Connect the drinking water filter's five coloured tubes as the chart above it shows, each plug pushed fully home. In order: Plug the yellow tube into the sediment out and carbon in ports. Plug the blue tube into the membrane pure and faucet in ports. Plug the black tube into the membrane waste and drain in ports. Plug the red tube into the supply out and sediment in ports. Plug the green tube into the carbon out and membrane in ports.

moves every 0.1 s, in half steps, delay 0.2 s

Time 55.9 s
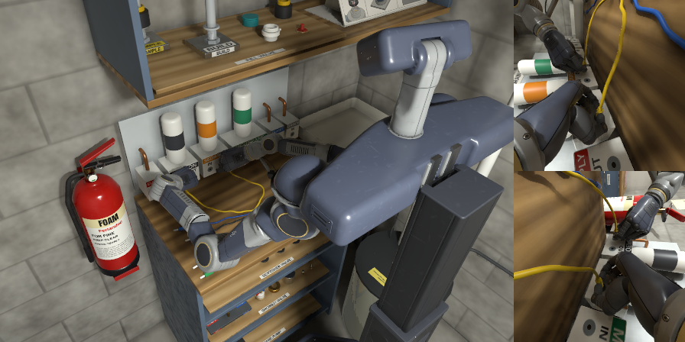C540 R471744541459568561417500444002t518534605i518558607m506545562r490543556l478542551e584702499 L434743514459568560417500444003t518467607i518443608m506454562r490456556l478458551e476704409

R506498499t500499500i500501500 L505498496t500501500i498499500
R510500489t500498500i500502500 L510504489t500502500i495497500
R517502479t500497501 L514508481t500504501i498497499
R515502480t500498500 L514506483i499498499
Rt500500499i500501500m500499502r500499501l500499501 Lt500502500i499497500
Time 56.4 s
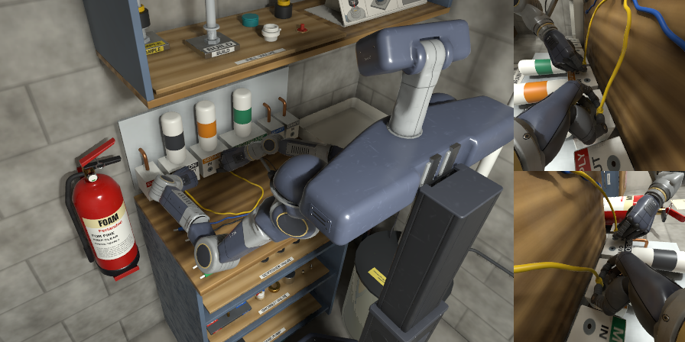C540 R473744540459568561417500444005t518532606i518560607m506545562r490543556l478542551e586704497 L435744513459568560418500443006t517469607i519441608m506454562r490456556l478458551e478705407

R503498497t500501500i500502500m500499506r500499502 Lt500499499m500501505r500500503l500501501
Rm500500507r500498506l501498505 Lt500498499m500502507r500502506l501502505
Rt499500501i499501500m500500506r500499504l501499503 Lm500502507r500503507l500502504
Rm500500505r500499506l501499506 Lm500500506r500501504l501501506
Rm500499504r500499505 Lm500500505r500500502
